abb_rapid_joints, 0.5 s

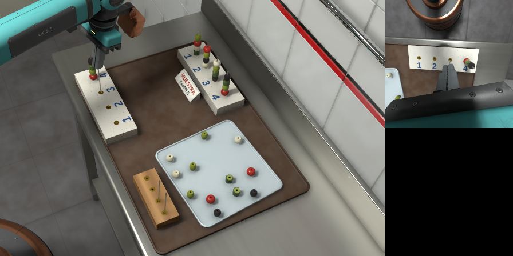R joints -3 0 91 1 101 3, 609 34 157, -21 0 -98, 0 100 0, 1. Camera 109 -810 1132, 44 42 -79, 74 -67 5
MoveAbsJ [-3.2,-0.1,91.3,0.8,100.7,3.3], vmax, fine, tool0;
g_MoveTo 1.5;

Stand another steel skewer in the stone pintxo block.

MoveAbsJ [-3.3,-0.2,93.7,0.8,98.3,3.3], vmax, fine, tool0;
g_MoveTo 0.0;
